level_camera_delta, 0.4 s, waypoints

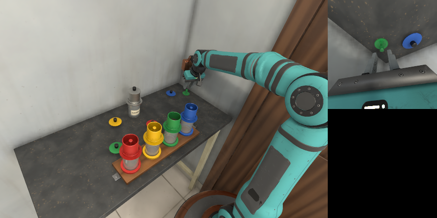R 208 558 910, -12 94 32, -93 0 -36, 28. Camera 613, 7 63 77, 99 -12 0

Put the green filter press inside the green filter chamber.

R500520500500500500500
